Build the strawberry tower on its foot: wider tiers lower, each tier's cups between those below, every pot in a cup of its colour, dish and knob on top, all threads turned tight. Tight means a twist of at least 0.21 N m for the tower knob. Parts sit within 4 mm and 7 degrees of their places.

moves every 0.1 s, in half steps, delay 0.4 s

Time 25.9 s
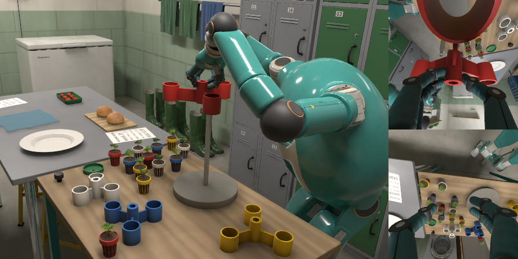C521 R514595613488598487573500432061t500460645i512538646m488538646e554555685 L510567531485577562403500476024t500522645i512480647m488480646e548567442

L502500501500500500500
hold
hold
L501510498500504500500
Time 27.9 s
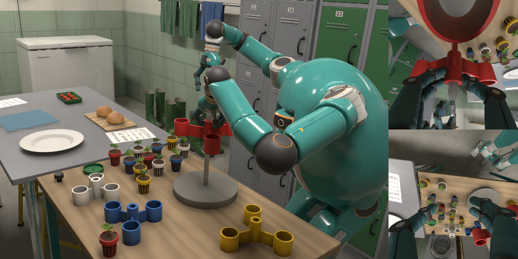C521 R514595613488598487573500432061t500460645i512538646m488538646e554555685 L515605541496577564400501492024t500522645i512480647m488480646e549587442

L501592498
L501580498
L501566498
L501548498500500500500
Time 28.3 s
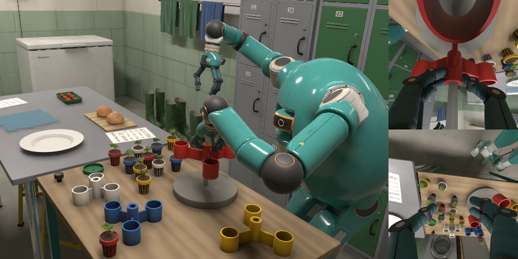C521 R514595613488598487573500432061t500460645i512538646m488538646e554555685 L515627541496577564400501492024t500522645i512480647m488480646e554598441

L501532498
L501516498
L501506498
hold
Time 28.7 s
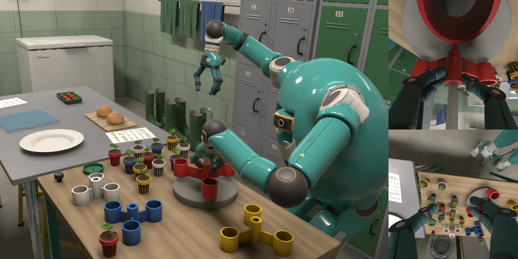C521 R514595613488598487573500432061t500460645i512538646m488538646e554555685 L515643541496577564400501492024t500522645i512480646m488480646e558607441

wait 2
L499500497500500500500t500491497i500507498m500507498
Lt500501500i500501500m500501500
Lt500502500i500499500m500499500
L499496496t500502500i500497500m500497500
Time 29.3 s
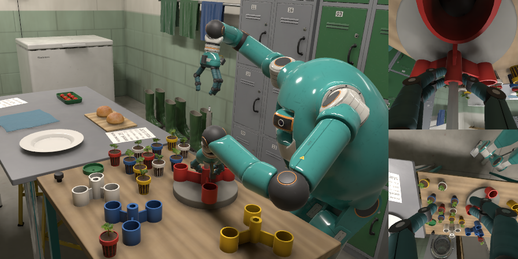C521 R514595613488598487573500432061t500460645i512538646m488538646e554555685 L515647541495577564400501492024t500522645i512480646m488480646e559609441

L500486487t500503500i500496500m500496500
L500472477500496500500t500507500i500492500m500492500
L493468459498484499500t500515500i500485500m500484500
L484470445496472499500i500486500
L471474434496464501500e531458462
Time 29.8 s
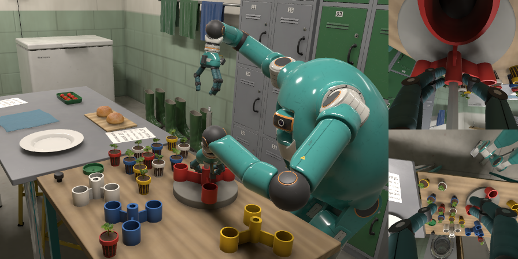C521 R514595613488598487573500432061t500460645i512538646m488538646e554555685 L515646540496577564400501492029t500525645i512478647m488478647e559609441

L462480429496462499500
L458486427494460498500
L456490429494460498500
L453492430494460498500
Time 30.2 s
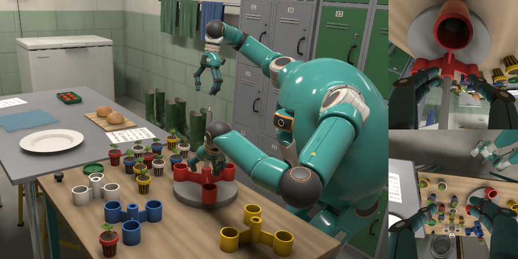C521 R514595613488598487573500432061t500460645i512538646m488538646e554555685 L512640530486578561403501477057t500538646i512464647m488464647e563603435

L451494431494460498500
L448496432495460496500
L447496434497460497500
L445496435496460499500
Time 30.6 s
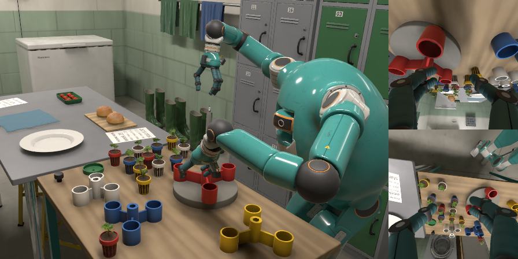C521 R514595613488598487573500432061t500460645i512538646m488538646e554555685 L502637514470581551414501449061t500540645i512461647m488462647e570596429

L445498435495460496500
L444500437495460496500
L442500437497460497500
L441500438497460497500
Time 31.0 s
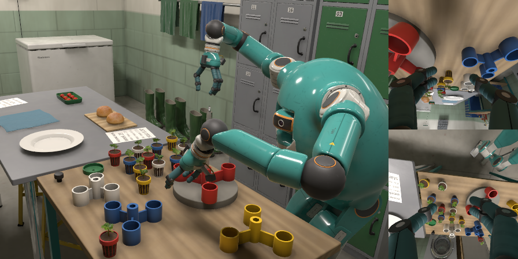C521 R514595613488598487573500432061t500460645i512538646m488538646e554555685 L491636498459583538433501426061t500540645i512461647m488462647e571593427

L441500440498460495500
L439500440498460495500e467496520
L438502441497460497500e464496523
L436502441497460497500
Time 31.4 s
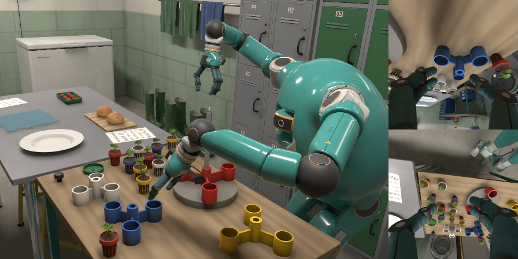C521 R514595613488598487573500432061t500460645i512538646m488538646e554555685 L478635484452585522459501409061t500540645i512461647m488461647e568592429

L438506443498460495500
L440504448499462496500
L444506456499466497500
L457508467499474497500
